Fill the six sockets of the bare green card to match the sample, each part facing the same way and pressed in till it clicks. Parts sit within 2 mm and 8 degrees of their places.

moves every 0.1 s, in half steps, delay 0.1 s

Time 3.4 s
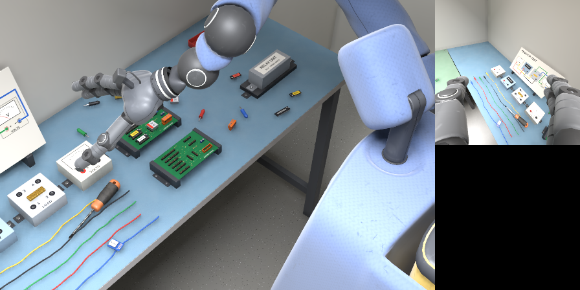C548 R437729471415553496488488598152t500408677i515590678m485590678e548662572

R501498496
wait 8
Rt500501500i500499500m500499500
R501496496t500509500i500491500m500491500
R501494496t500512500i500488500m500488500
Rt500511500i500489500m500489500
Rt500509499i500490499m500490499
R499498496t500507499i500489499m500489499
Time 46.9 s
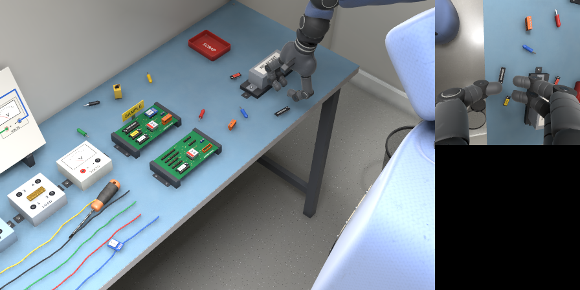C548 R551823600482598506430483569017t500479659i515519660m485519660e672721598

R511536509491516477500
R506530503498508486500
R502516498501502494500
R500502498
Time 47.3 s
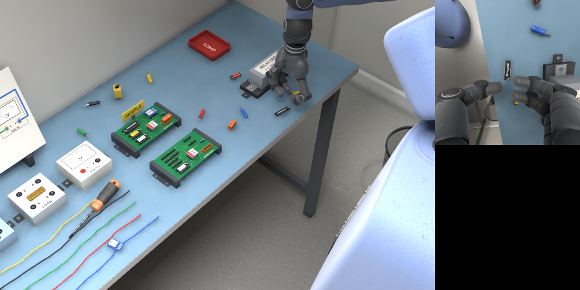C548 R554832602500600500438500579017t500479659i515519660m485519660e659723602

hold
hold
hold
R491512491e490496503
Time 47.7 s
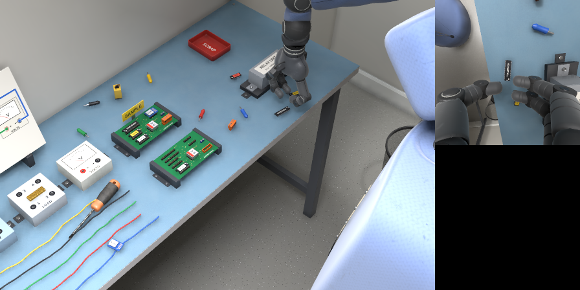C548 R554832602500600500438500578017t500479659i515519660m485519660e659723602

R484530486e475492507
R482536486e473502507
R487536488e481514504
R493530491e492516501
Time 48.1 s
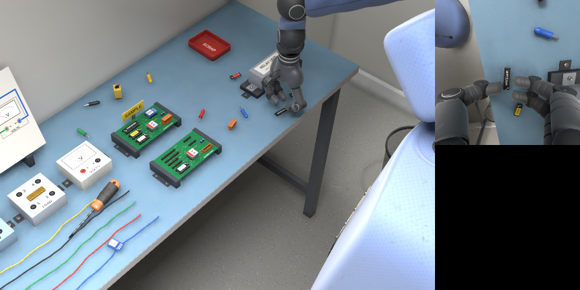C548 R551839600500600500438500578017t500479659i515519660m485519660e654722603

R499522494e500510500
R502512496
hold
hold
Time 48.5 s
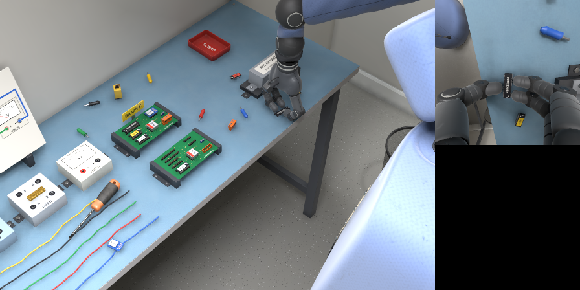C548 R550844599500600500438500578017t500479659i515519660m485519660e652725604

hold
Rt500506500i500496500m500496500
Rt500507500i500495500m500495500
Ri500495500m500495500
Rt500504500i500495500m500495500
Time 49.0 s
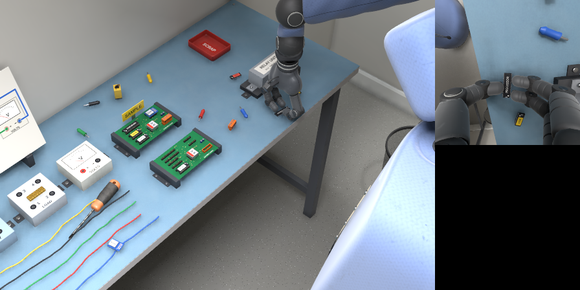C548 R550843599500600500438500578010t500483659i515516660m485516660e653724604

Rt500499499i500499499m500500499
Rt500502497i500497497m500498498
Rt500506495i500495496m500496497
Rt500508495i500493497m500494497
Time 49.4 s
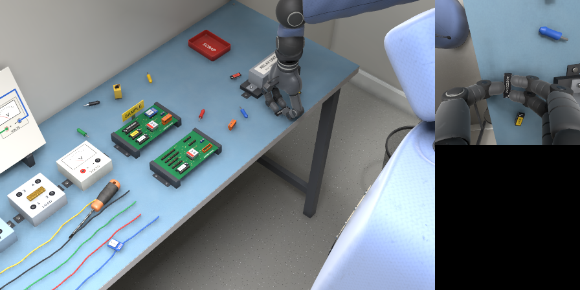C548 R550843599500600500438500578008t500484659i515515660m485514660e653724604

hold
R500490498t500509495
R500484498
R498476498
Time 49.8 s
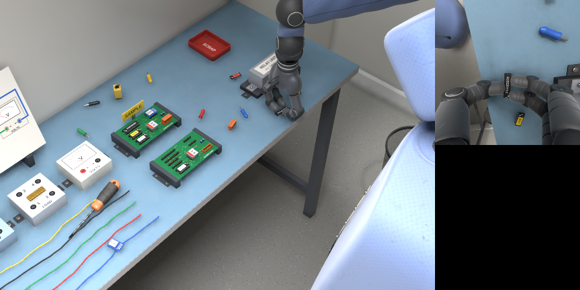C548 R550843600500600500438500578008t500484659i515515660m485514660e653724604

R499470496i500493496
R501478496
hold
hold
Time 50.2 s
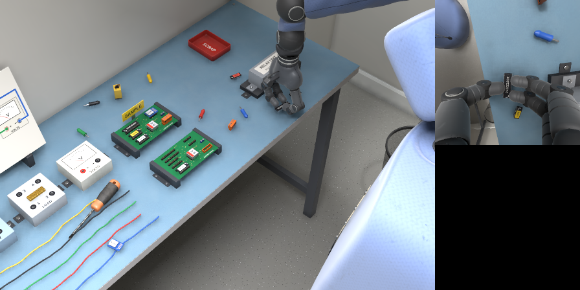C548 R550838600500600500438500578008t500484659i515515660m485514660e654723604

hold
R499478496502498502500
R495458493503494508500
R489446489508486519500
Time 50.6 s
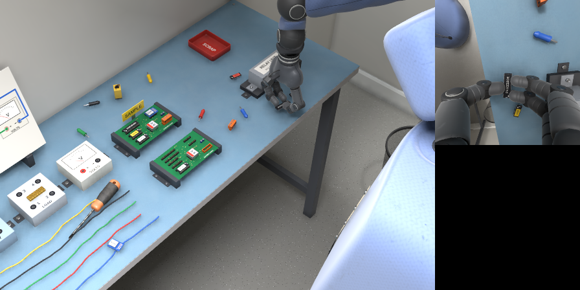C548 R550836599498600501437498578008t500484659i515515660m485514660e654722603

R484444484513476528500
R481450479516470534500
R477460479518468535500
R477468479518468535500e587502467
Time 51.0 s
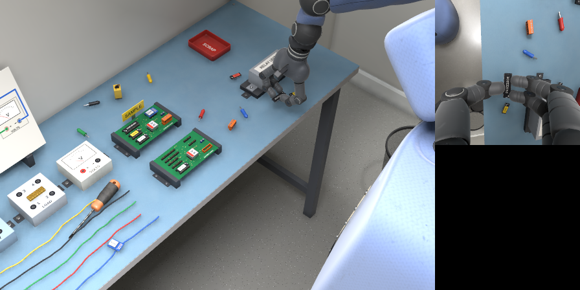C548 R546825596477597508427477564008t500484659i515515660m485514660e668721600

R473472478520466533500e583506468
R473474476522466531500e577512468
R473478474522464529500e571512469
R471478476523464527500e560514470
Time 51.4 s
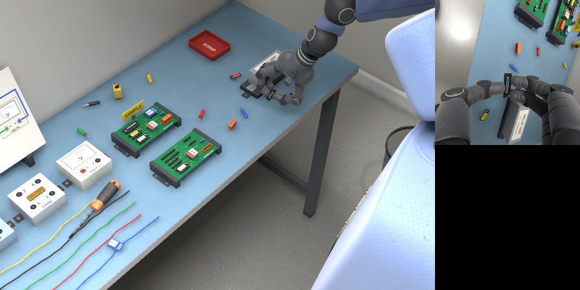C548 R539819592453587514421452539008t500484659i515515660m485514660e683722594

R467482476525464525500e548516474
R465484473527462524500e539510479
R463484473530462520500
R461484471530462516500
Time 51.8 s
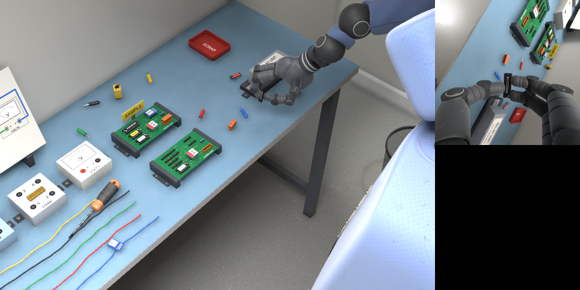C548 R532816587436575514425434506008t500484659i515515660m485514660e692725590

R459488471531460510500
R455488470529460506500
R454488470530460502500
R455488470533460498500
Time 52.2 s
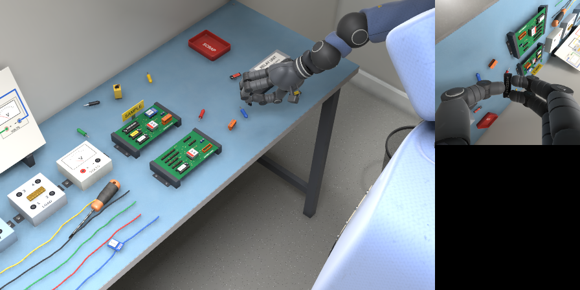C548 R522813581428568510432433470008t500484659i515515660m485514660e690726591

R455490470533462498500
R455492470533462498500
R455494470533462498500e453496518
R457494470533464498500
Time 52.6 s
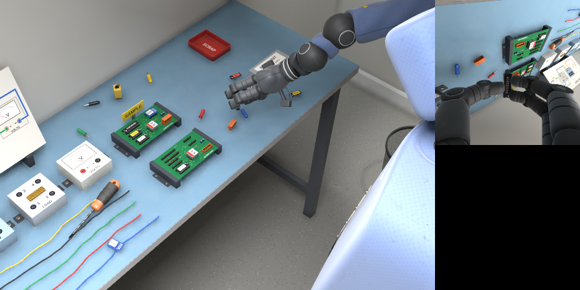C548 R513812575426567505445446436008t500484659i515515660m485514660e681727595

R456494468533464498500
R456496468534462500500
R455498470534462500500
R457500470533462498500
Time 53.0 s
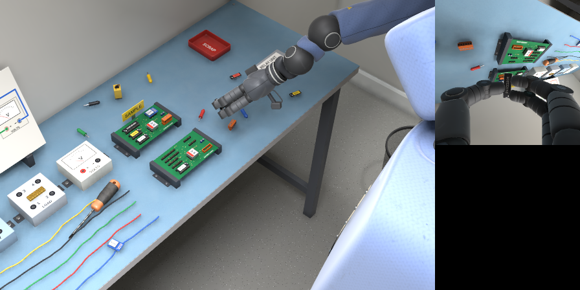C548 R503811569426567501467465412008t500484659i515515660m485514660e670727599

R457500470533464498500
R457502470533464496500e440490514
R457502470534464490500e427486517
R455502470532464484500e413482519
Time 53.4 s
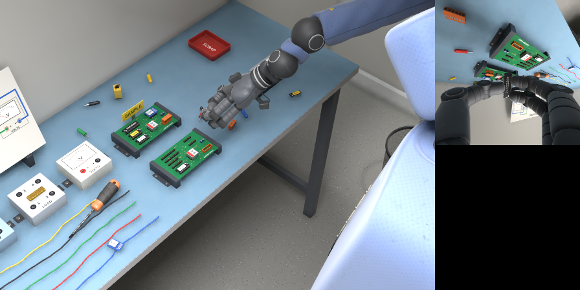C548 R492812562428570497496492400008t500484659i515515660m485514660e652725604

R457504472529464480500e401472515
R459504473527464477500e393462514
R461506475526466473500
R463508475524468471500
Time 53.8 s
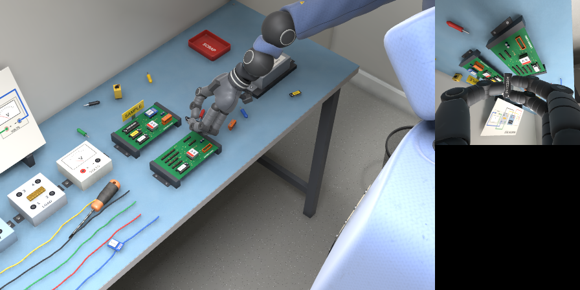C548 R485814558439579495520510403008t500484659i515515660m485514660e636720606

R463508475522468469500
R465510477519468466500
R467512478517468464500
R467516478517468462500e353450467
